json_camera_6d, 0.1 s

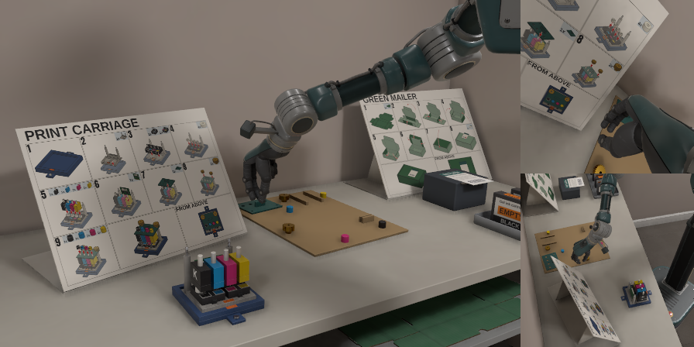R -3 49 1181, 0 97 26, -57 -21 79, 10, tips 15 37 124, 21 62 125, 4 62 125, -10 38 59, -21 40 53. Base. Camera 445, 1 -97 -26
{"arm": {"position": [-0.003, 0.049, 1.181], "rotation": [-0.821, 0.146, -0.552, -0.571, -0.215, 0.792], "gripper": 0.010, "thumb": [0.015, 0.037, 0.124], "index": [0.021, 0.062, 0.125], "middle": [0.004, 0.062, 0.125], "ring": [-0.010, 0.038, 0.059], "little": [-0.021, 0.040, 0.053]}, "base": [0.000, 0.000, 0.000]}

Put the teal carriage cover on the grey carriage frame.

{"arm": {"position": [0.000, 0.042, 1.235], "rotation": [-0.811, 0.152, -0.564, -0.585, -0.221, 0.781], "gripper": 0.010, "thumb": [0.014, 0.037, 0.124], "index": [0.021, 0.062, 0.125], "middle": [0.004, 0.062, 0.125], "ring": [-0.010, 0.038, 0.059], "little": [-0.021, 0.040, 0.054]}, "base": [0.000, 0.000, 0.000]}
